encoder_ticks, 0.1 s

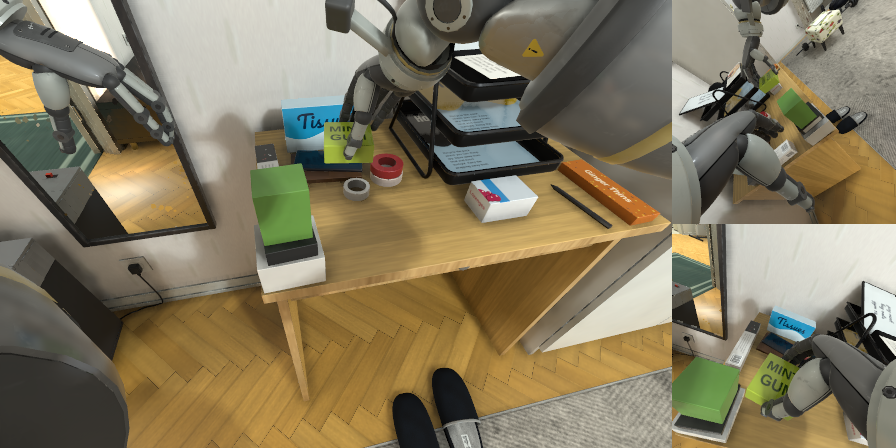R joints 130 4 -74 93 -110 71 -118, 650 219 966, -21 27 -94, 82 57 -2, 55, tips 12 5 105, 18 73 105, 3 73 105, -11 73 102, -23 70 92. L joints 19 64 68 124 108 -106 -19, 474 416 981, -2 2 -100, -74 67 3, 81, tips 13 11 103, 18 -89 104, 3 -90 105, -10 -90 102, -24 -88 86. Torso joints 78. Camera 353 44 1156, 59 38 -71, 55 -84 0
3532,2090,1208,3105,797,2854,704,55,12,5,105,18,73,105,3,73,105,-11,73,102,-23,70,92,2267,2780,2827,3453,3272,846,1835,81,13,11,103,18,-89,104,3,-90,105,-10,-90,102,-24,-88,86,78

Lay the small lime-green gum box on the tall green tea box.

3535,2043,1213,3103,829,2846,659,40,12,17,105,18,67,105,3,69,105,-10,73,102,-23,70,92,2266,2780,2827,3453,3272,846,1835,80,13,11,103,18,-89,104,3,-90,105,-10,-89,102,-24,-88,86,78
